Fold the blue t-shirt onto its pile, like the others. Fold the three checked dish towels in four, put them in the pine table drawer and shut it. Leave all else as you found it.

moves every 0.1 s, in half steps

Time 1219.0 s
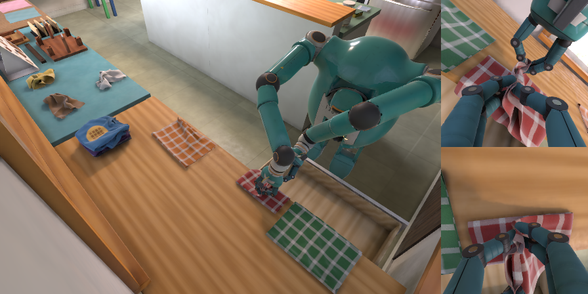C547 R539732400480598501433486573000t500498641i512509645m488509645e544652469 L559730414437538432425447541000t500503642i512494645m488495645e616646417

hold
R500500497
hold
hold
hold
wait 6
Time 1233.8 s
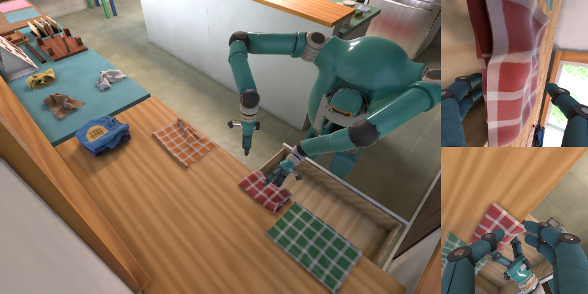C547 R524712441499598480511520597030t500476646i512523647m488523647e519636524 L551748415432546443465411470095t500557646i512445647m488445647e621663413

hold
R502500499
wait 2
L501500502
R500498500
hold
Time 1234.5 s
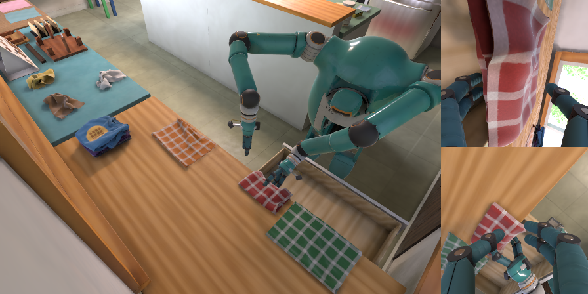C547 R524712440500598480511520597030t500476646i512523647m488523647e519636524 L551748415432546443465411470095t500557646i512445647m488445647e621663413

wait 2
L501500502t500497500i500501500m500502500
L501498502t500489500i500507500m500507500
L501496502t500495500i500504500m500505500
L503496500i500502500
L503496500t500489500i500509500m500510500
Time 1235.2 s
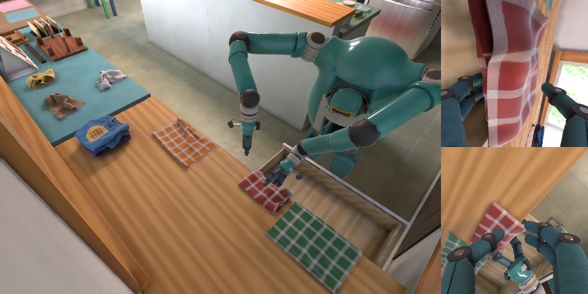C547 R524711441500598480511520597030t500476646i512523647m488523647e519636524 L552748416432546443465411470084t500550646i512449647m488449647e621663413

L503496500t500499500i500504500m500505500
L502496503499498498500t500500499i500504500
L502496503t500501500i500504500m500503500
L502496503
L504496502t500497500i500505500m500505500
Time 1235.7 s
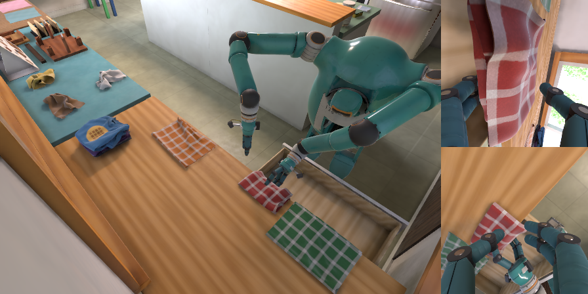C547 R524712441500598480511520597030t500476646i512523647m488523647e519636524 L553747416433546442465411471073t500547646i512456647m488457647e621662413

L504494502t500496500i500504500
L502494503t500496500i500505500m500505500
L502494503t500495500i500504500
L502496503t500495500i500505500m500505500
L504496502t500495500
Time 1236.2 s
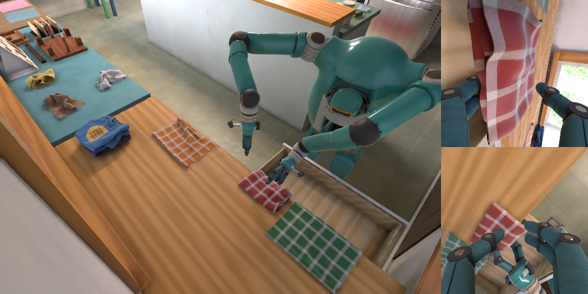C547 R524712441500598480511520597030t500476646i512523647m488523647e519636524 L553745417433546442465411471061t500540646i512462647m488463647e621661413

L505494504t500495500i500505500m500505500
L505494504t500495500
L503496505t500492499i500506499m500506499
L502496503t500483496i500514497m500514497
L502494503t500498500i500501500m500501500
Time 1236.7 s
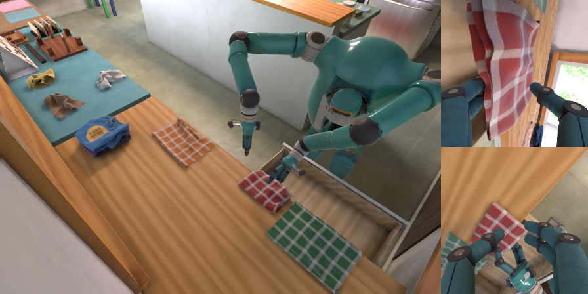C547 R524712441500598480511520597030t500476646i512523647m488523647e519636524 L555744418433546442465411471040t500529644i512471646m488472646e620660412

L504494502t500494499i500506499m500505499
L504496502t500503501i500498501m500498501
L504496502t500498500i500502500m500502500
L502496503t500501501i500500501m500501501
L501496502t500495500i500504500m500504500
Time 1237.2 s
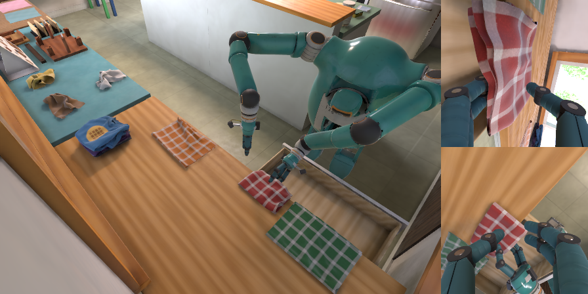C547 R524712441500598480511520597030t500476646i512523647m488523647e519636524 L555743419433546442465411471035t500526645i512474646m488474646e620659412

L501496502t500486496i500511497m500510497
Lt500501501i500500501m500500501
Li500497501m500497501
hold
hold
